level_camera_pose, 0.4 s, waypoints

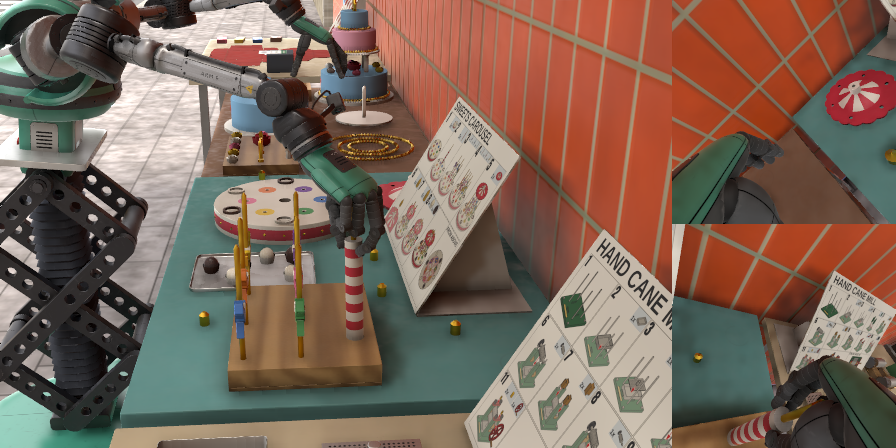R 23 425 1014, 1 100 0, 83 -1 -56, 20, tips 15 28 125, 24 62 125, 6 62 126, -10 40 66, -22 39 60. L -46 364 1944, -1 100 1, -100 -1 9, 96, tips 15 12 123, 21 -106 124, 4 -106 125, -13 -107 122, -28 -104 102. Base. Camera 573, 0 37 93, 100 1 0
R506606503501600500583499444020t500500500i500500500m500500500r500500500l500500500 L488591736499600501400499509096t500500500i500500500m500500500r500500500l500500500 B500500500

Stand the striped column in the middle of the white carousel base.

R506601503501600500583499444003t502521493i499491497m500491495r500500495l501501496
